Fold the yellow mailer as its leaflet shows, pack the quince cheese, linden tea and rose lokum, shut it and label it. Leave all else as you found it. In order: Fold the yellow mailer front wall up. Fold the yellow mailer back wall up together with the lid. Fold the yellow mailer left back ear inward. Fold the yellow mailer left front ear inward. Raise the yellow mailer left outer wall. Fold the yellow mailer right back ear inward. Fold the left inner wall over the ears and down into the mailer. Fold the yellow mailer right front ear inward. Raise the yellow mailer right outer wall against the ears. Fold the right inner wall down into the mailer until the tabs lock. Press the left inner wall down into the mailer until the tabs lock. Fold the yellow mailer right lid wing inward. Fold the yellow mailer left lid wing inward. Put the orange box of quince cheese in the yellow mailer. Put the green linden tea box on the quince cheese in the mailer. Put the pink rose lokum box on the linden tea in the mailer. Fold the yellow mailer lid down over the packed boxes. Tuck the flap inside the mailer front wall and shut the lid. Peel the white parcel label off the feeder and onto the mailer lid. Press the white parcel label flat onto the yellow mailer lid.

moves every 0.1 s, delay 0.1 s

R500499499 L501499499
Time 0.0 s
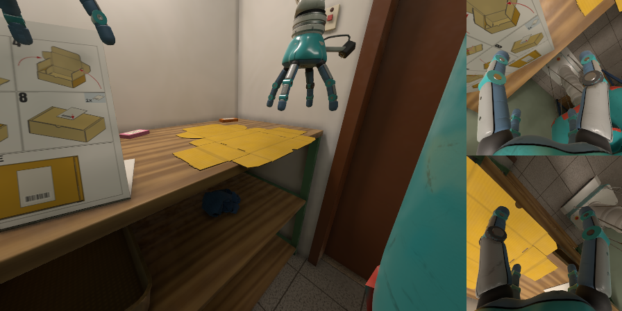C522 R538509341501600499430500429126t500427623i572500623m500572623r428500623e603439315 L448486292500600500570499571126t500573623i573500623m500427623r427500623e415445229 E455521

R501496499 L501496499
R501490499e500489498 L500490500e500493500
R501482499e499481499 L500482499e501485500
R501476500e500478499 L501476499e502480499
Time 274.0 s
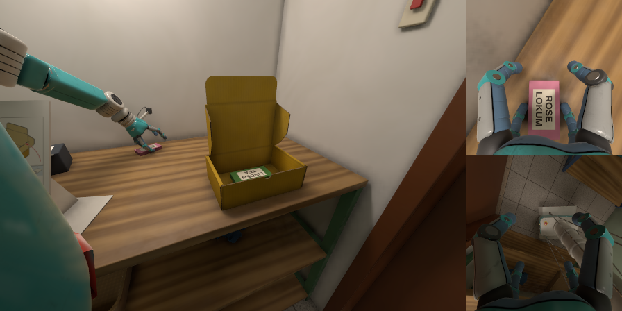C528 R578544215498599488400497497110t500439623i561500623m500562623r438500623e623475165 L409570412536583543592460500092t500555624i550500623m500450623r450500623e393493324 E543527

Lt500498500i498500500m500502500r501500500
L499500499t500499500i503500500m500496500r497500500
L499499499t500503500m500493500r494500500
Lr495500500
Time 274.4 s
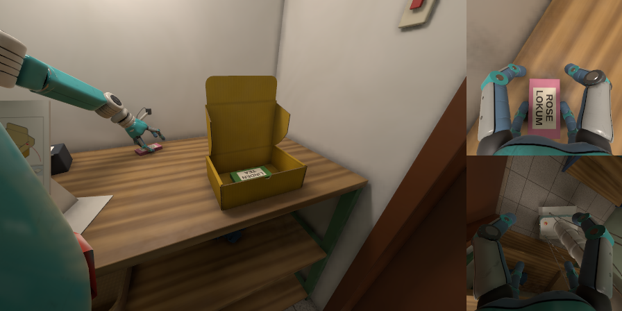C528 R578544215498599488400497497110t500439623i561500623m500562623r438500623e623475165 L409571411536583543592461500086t500550623i548500623m500451623r451500623e393493324 E543527

Lt500501500m500498500r498500500
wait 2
Lm500510500r510500500
hold
Lm500510500r510500500
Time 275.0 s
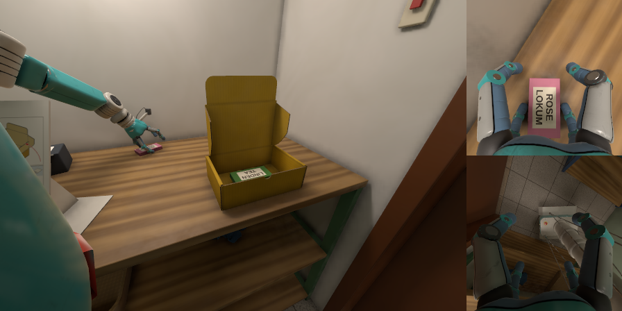C528 R578544215498599488400497497110t500439623i561500623m500561623r438500623e623475165 L409571411536583543592461500089t500551623i551500623m500449623r449500623e393493324 E543527

Lm500509500r510500499
Lm500510499r510500499
hold
hold
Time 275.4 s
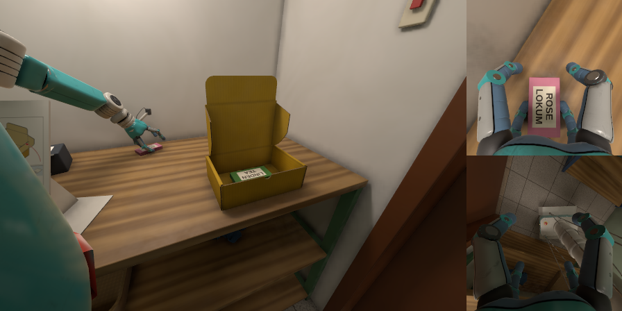C528 R578544215498599488400497497110t500439623i561500623m500561623r438500623e623475165 L409571411536583543592460500084t500552623i551500623m500455623r455500623e393493324 E543527

hold
hold
L499494499
L498488497
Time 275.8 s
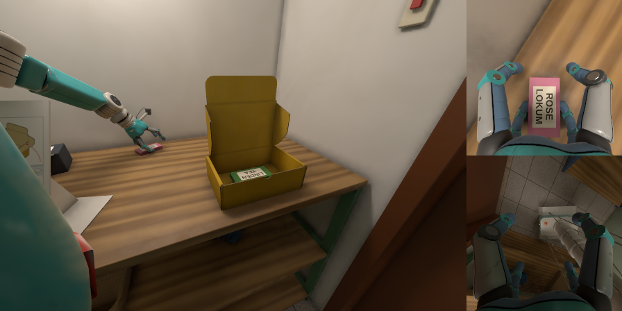C528 R578544215498599488400497497110t500439623i561500623m500561623r438500623e623475165 L409571411536583543592460500083t500552623i551500623m500455623r455500623e393493324 E543527

L496480495
L494475493
L493472492e487477492
L494474492
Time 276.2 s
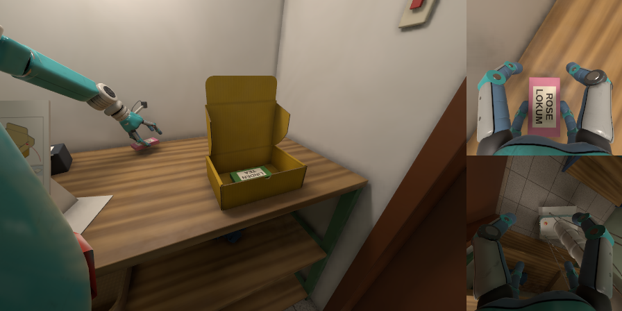C528 R578544215498599488400497497110t500439623i561500623m500561623r438500623e623475165 L407560409536583543592461500083t500552623i551500623m500455623r455500623e388483321 E543527

L496484495
hold
L500499499
hold
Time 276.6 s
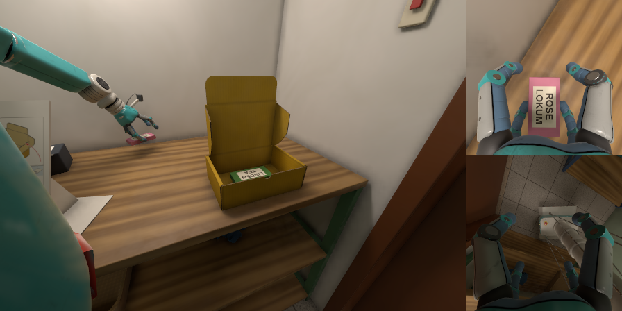C528 R578544215498599488400497497110t500439623i561500623m500562623r438500623e623475165 L406557408536583543592460500083t500552623i551500623m500455623r455500623e386480320 E543527

L502497498500502502500
L514492490501511510500
L528486481501520518500
L534481474501524520500
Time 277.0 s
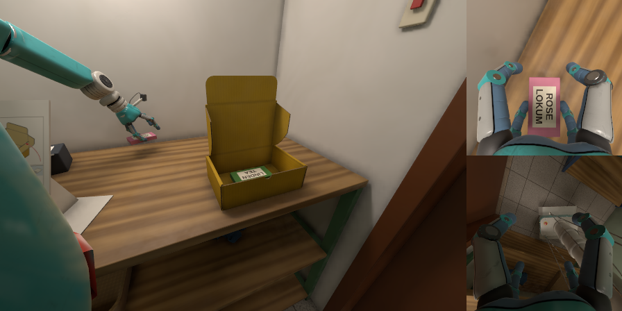C528 R578543215498599488400497497110t500439623i561500623m500561623r438500623e623475165 L410555405532586540595470489083t500552623i551500623m500455623r455500623e386476320 E543527

L533480471501525519500
L531480469500526517500
L530480468499526516500
L528479468498526514500
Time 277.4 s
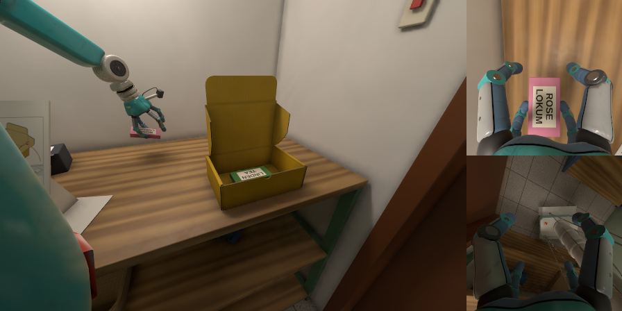C528 R578544215498599488400497497110t500439623i561500623m500562623r438500623e623475165 L424547392520593531588497453083t500552623i551500623m500455623r455500623e388461319 E543527

L527479467498525513500
L526479466498525511500
L526479465497526510500
L526479465496527509500
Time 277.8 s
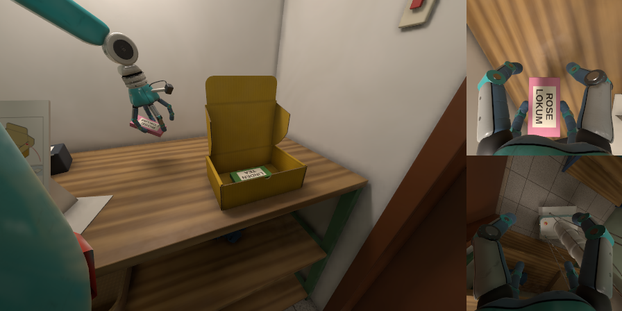C528 R578544215498599488400497497110t500439623i561500623m500562623r438500623e623475165 L437538375511597521559511420083t500552623i551500623m500455623r455500623e391449316 E543527

L525480465496527509500
L524480465497526508500
L524480465497527507500
L525481464496527506500
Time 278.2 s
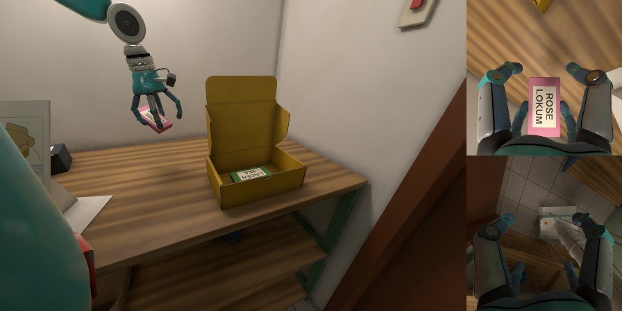C528 R578544215498599488400497497110t500439623i561500623m500562623r438500623e623475165 L447530361506599514526512404083t500552623i551500623m500455623r455500623e391447315 E543527

L525481464495528505500
L525482465495529505500
L526483465495530505500
L527484465495530505500
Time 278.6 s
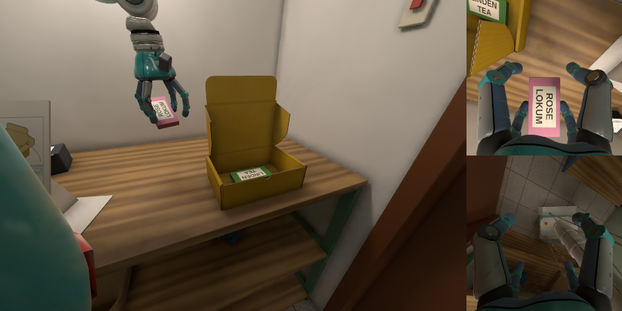C528 R578544215498599488400497497110t500439623i561500623m500562623r438500623e623475165 L458523346501600505482505402083t500552623i551500623m500455623r455500623e391451318 E543527

L527485466495531504500
L527487469495532504500
L528489472495532504500
L529493475495532504500e543520526
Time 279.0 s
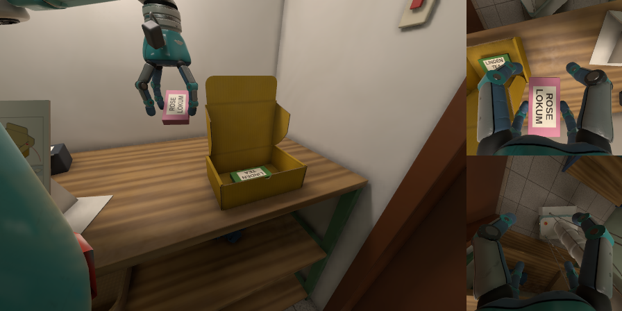C528 R578544215498599488400497497110t500439623i561500623m500561623r438500623e623475165 L470517331496600498438496421083t500552623i551500623m500455623r455500623e399471330 E543527

Re500500501 L529496478495531504500e542503521
L529499483495531504500e542497518
L529503489495531504500e542496515
L530509496494531504500e543495512
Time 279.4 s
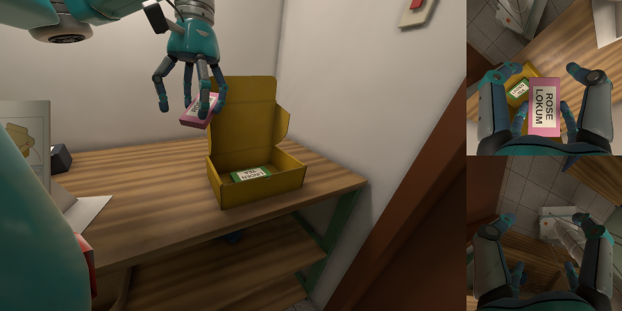C528 R578544215498599488400497497110t500439623i561500623m500562623r438500623e623475165 L485517323486599494407485465083t500552623i551500623m500455623r455500623e422475341 E543527

L531514502494530505500e543494509
Re500500501 L531520511495529506500e542494506
Re500502500 L530525519495528507500e542495503
L526528524496524507500e539502502
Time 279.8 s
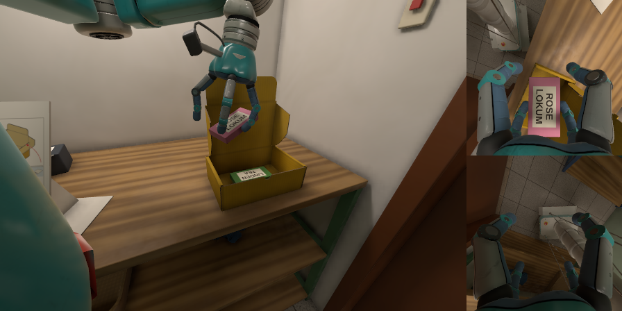C528 R578544215498599488400497497110t500439623i561500623m500561623r438500623e623475165 L497525326475597494403476505083t500552623i551500623m500455623r455500623e437474343 E543527

L524528526497520507500e538505499
L521528528497517507500e537508497
L518528528497515507500
L509528519499509504500
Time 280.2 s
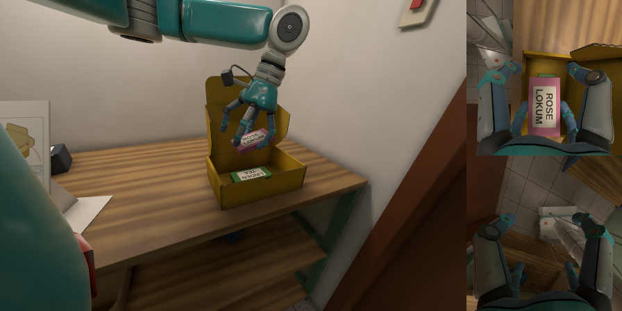C528 R578544215498599488400497497110t500439623i561500623m500562623r438500623e623475165 L507538338463593497412466534083t500552623i551500623m500455623r455500623e454475343 E543527

L501528510
L497528505
L497527504
L498523503
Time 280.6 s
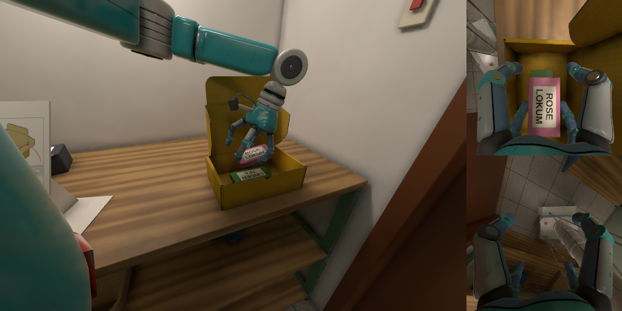C528 R578544215498599488400497497110t500439623i561500623m500562623r438500623e623475165 L508551343460592498415464539083t500552623i551500623m500455623r455500623e459482342 E543527

L499518502
L499514501
L499510499
L499509498
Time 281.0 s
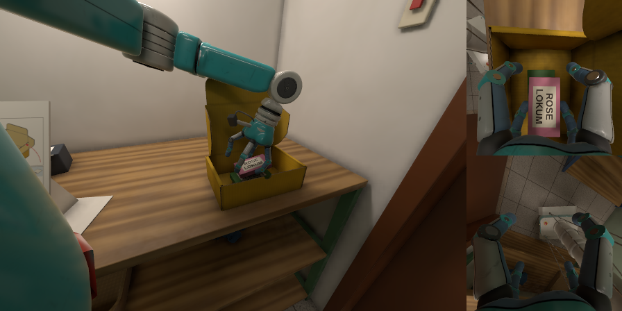C528 R578544215498599488400497497110t500439623i561500623m500561623r438500623e623475165 L507559344460592499415464539083t500552623i551500623m500455623r455500623e460487341 E543527

L500508499
L500505500
hold
hold
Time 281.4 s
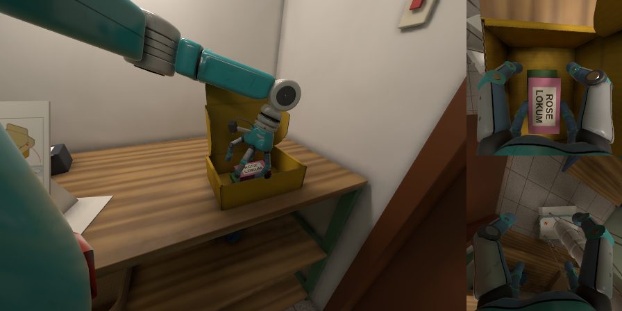C528 R578544215498599488400497497110t500439623i561500623m500561623r438500623e623475165 L507562344460592499415464539083t500552623i551500623m500455623r455500623e460490340 E543527

L499498499
Lm500507499r507500499
L499499499m500502500r502500500
Lt500501500i501500500m500499500r499500500
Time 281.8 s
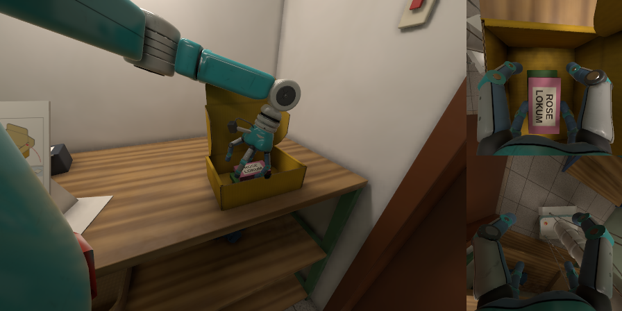C528 R578544215498599488400497497110t500439623i561500623m500561623r438500623e623475165 L507562344460592499415464539084t500552623i551500623m500455623r455500623e460490340 E543527

Lt500503500i503500500m500498500r498500500
Lt500504500i504500500m500497500r497500500
Lt500505500i505500500m500496500r496500500
Lt500507500i508500500m500486500r487500500
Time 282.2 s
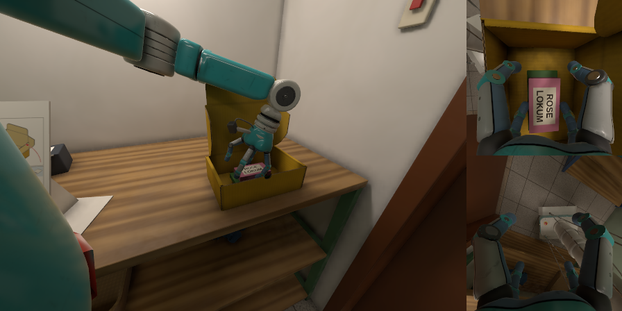C528 R578544215498599488400497497110t500439623i561500623m500561623r438500623e623475165 L507562344460592499415464539089t500555623i554500623m500452623r452500623e460490340 E543527

Lt500504500i505500500m500488500
Lm500491500r492500500
hold
hold
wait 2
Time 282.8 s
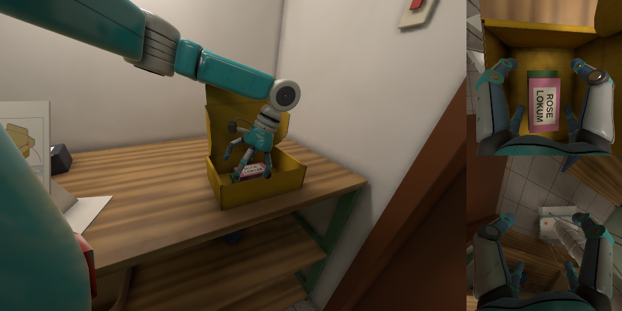C528 R578544215498599488400497497110t500439623i561500623m500562623r438500623e623475165 L507562344460592499415464539105t500559623i559500623m500440623r441500624e460490340 E543527

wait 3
L500497500
L500489500
L500479499
L500470497e498483503
L501463494e498480503
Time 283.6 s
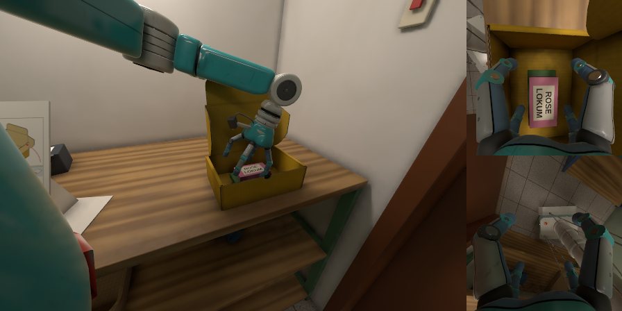C528 R578544215498599488400497497110t500439623i561500623m500561623r438500623e623475165 L507558344460592499415464539105t500559623i559500623m500440623r441500624e459488341 E543527

L502461493e497479503
L503463490
L508478475499500497500
L515494458499500493500
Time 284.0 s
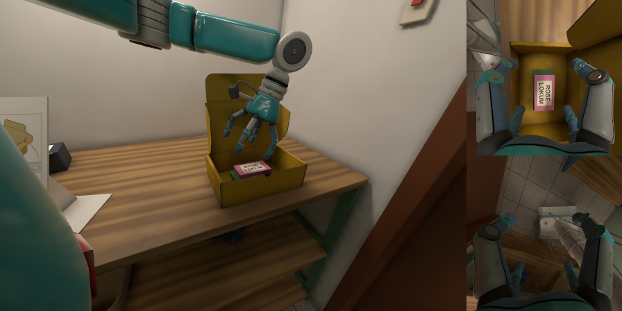C528 R578542215498599488400497497110t500439623i561500623m500561623r438500623e623474165 L508541341461592499415464539105t500559623i559500623m500440623r441500624e459477342 E543527

L516503450498500492500
L517503450498500492500
L517504451498499491500
L518504450498499491500
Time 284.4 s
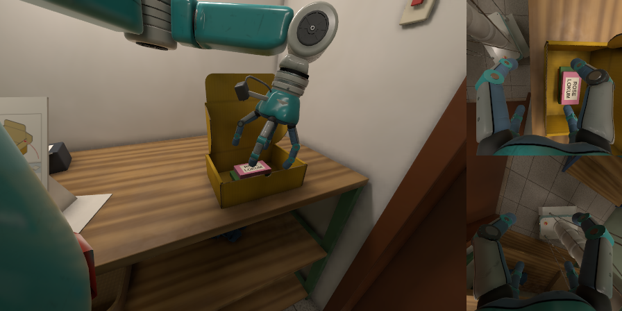C528 R578542215498599488400497497110t500439623i561500623m500562623r438500623e623474165 L516541321471596497412475539105t500559623i559500623m500440623r441500624e462479341 E543527

L517504450499500492500
L516503454499500492500
L509501472
L502499490499500498500
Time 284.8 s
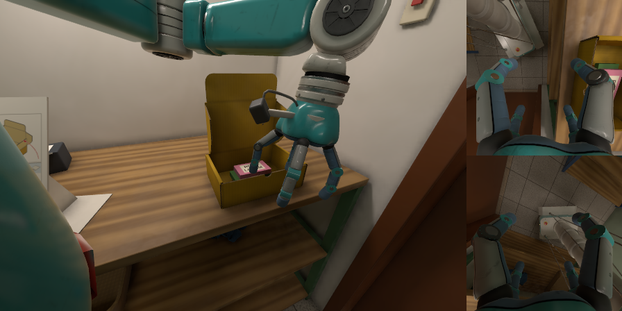C528 R578542215498599488400497497110t500439623i561500623m500562623r438500623e623474165 L524543300484599495409487539105t500559623i559500623m500440623r441500624e470483338 E543527

hold
hold
L500499500 B500500501
B497500510
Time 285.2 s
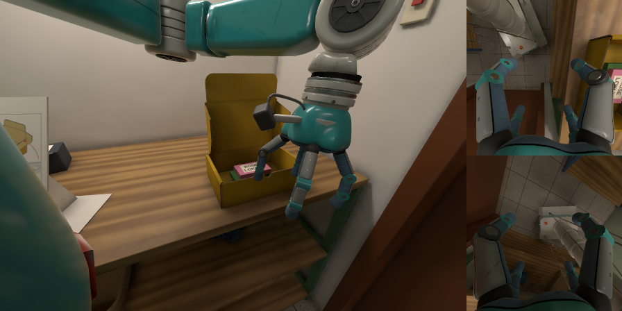C528 R578542215498599488400497497110t500439623i561500623m500561623r438500623e623474165 L525543297486599495409489539105t500559623i559500623m500440623r441500624e471484338 E543527

B493500526
L497498499 B489500544
R498498499 B486501556
B485503562
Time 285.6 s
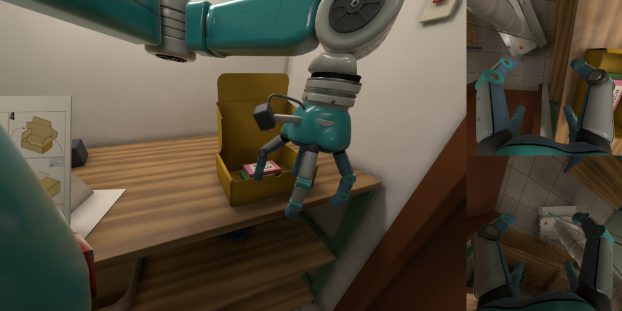C528 R578542215498599488400497497110t500439623i561500623m500562623r438500623e623474165 L525543297485599494409489539105t500559623i559500623m500440623r441500624e471484338 E543527

B485504564
R500499501 B488505559
L499499500 B492507546
B496509529
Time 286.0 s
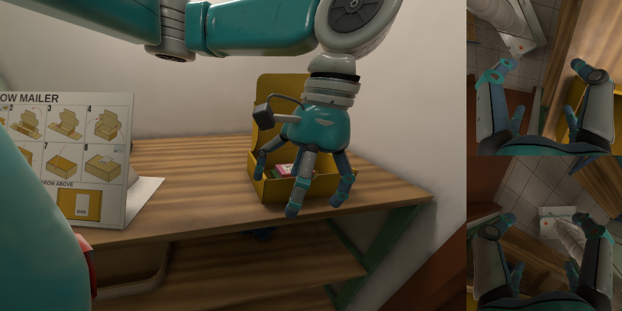C528 R578542215498599488400497497110t500439623i561500623m500561623r438500623e624474167 L525543298486599495409489539105t500559623i559500623m500440623r441500624e470484338 E543527

L501499500 B499510522
R500499499 B501510528
B503511540
R499499500 B504513550
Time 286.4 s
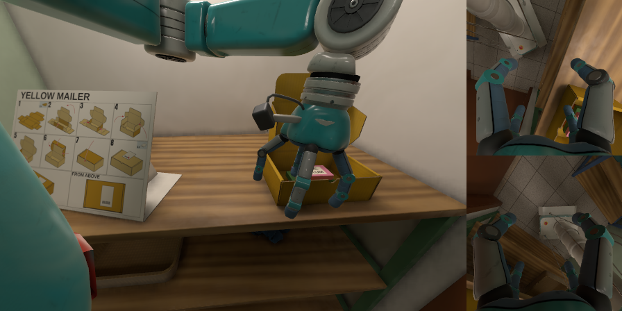C528 R578542215498599488400497497110t500439623i561500623m500562623r438500623e623474165 L525543298485599495409489539105t500559623i559500623m500440623r441500624e471484338 E543527

L500500502 B504514555
B504515556
B504518551
B504520541
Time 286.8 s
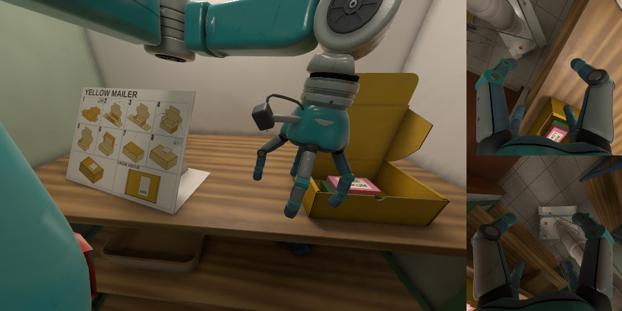C528 R578542215498599488400497497110t500439623i561500623m500562623r438500623e624474169 L525543298486599495409489539105t500559623i559500623m500440623r441500624e469484338 E543527

B503521528
B501523512
hold
R498498497 L499498497
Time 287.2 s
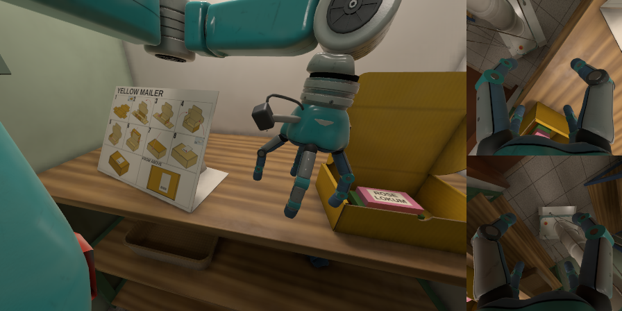C529 R578542215498599487400497497110t500439623i561500623m500561623r438500623e623474165 L525543298485599494409489539105t500559623i559500623m500440623r441500624e471484337 E543527

hold
hold
hold
hold
